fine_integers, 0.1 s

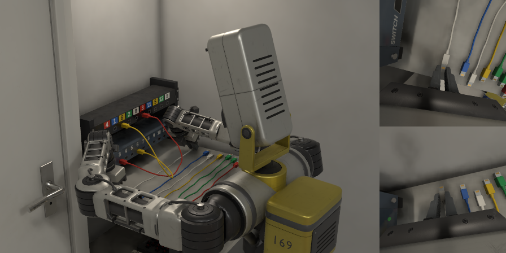R 621 -473 25, 8 -64 -76, -99 -12 0, 13. L 562 4 25, 4 -18 -98, -98 -19 -1, 10. Base. Camera -525 983 832, 58 -73 -37, -78 -63 0
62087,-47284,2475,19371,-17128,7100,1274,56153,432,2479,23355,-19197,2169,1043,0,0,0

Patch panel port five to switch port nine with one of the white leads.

60068,-47352,5476,19629,-16903,7194,0,54119,80,5680,23235,-19455,2186,41,25,1,4
